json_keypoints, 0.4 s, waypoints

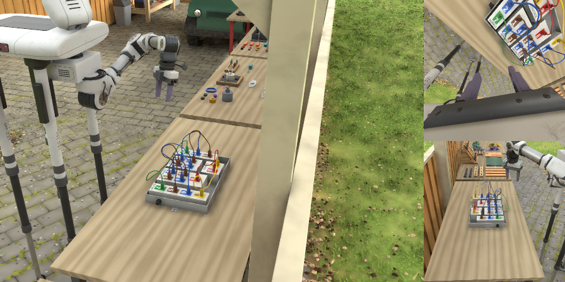R 553 41 339, -10 -18 -98, 86 -50 0, 60. Base. Camera 1195 -1470 1026, -24 84 -48, 96 28 2
{"arm": {"points": [564.6, 62.0, 456.7, 518.2, 60.8, 339.1, 587.2, 20.7, 339.4]}, "base": [0.0, 0.0, 0.000]}

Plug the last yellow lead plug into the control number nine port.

{"done": true}
